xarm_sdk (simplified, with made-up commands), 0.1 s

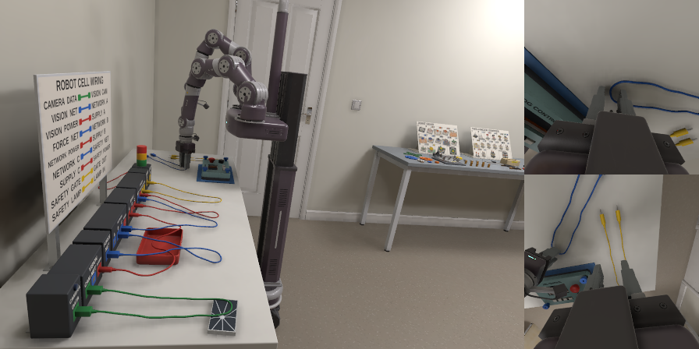R 338 -262 982, 0 -1 -100, 0 -100 1, 34. L 338 -61 825, -1 1 -100, 71 -71 -1, 26. Base. Camera 236 1597 1322, -17 -94 -29, -98 14 12
right.set_servo_cartesian([337.5, -262.3, 981.6, 179.7, -0.2, 0.2])
right.set_gripper_position(312)
left.set_servo_cartesian([338.5, -61.2, 825.1, -179.3, 0.0, 45.1])
left.set_gripper_position(231)
base.move(0.0, 0.0, 0.0)

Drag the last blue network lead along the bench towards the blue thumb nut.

right.set_servo_cartesian([337.5, -262.2, 981.6, 179.7, -0.2, 0.2])
left.set_servo_cartesian([337.9, -61.7, 816.2, -179.5, 0.0, 45.0])
base.move(-0.1, -0.2, 0.0)
